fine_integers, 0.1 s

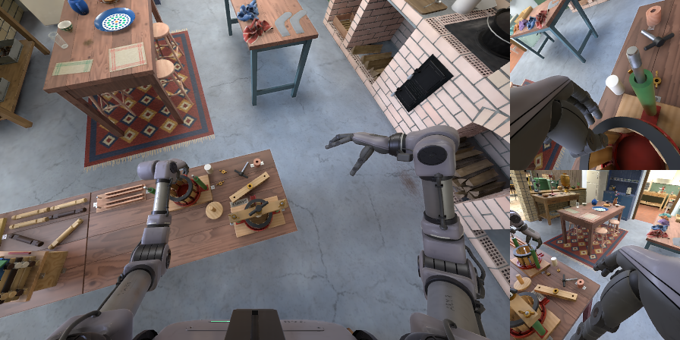R 461 -292 459, -26 42 -87, 86 52 0, 96, tips 15 -12 123, 26 105 124, 5 106 125, -16 106 122, -40 102 103. L 508 370 156, -18 9 -98, -92 34 21, 24, tips 15 -26 125, 22 -65 125, 5 -65 125, -12 -42 58, -28 -40 52. Base. Head 0 69. Camera 216 0 981, 36 0 -93, 0 -100 0
46100,-29155,45869,-13174,-23268,-3404,9600,1505,-1207,12306,2592,10543,12444,500,10633,12532,-1610,10619,12174,-3973,10203,10318,50754,37023,15560,17232,-24930,-2799,2379,1482,-2613,12471,2208,-6519,12540,500,-6465,12535,-1170,-4249,5753,-2764,-3976,5186,0,0,0,10,11990

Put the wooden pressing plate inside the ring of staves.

46087,-29139,45851,-13174,-23268,-3404,9600,1499,-1201,12307,2592,10539,12445,500,10631,12533,-1610,10615,12175,-3972,10200,10320,49664,36966,18078,16818,-25311,-2581,4038,1481,-1865,12470,2292,-7448,12539,500,-7472,12535,-1170,-3996,6416,-2765,-3881,5644,-4,25,0,15,11989
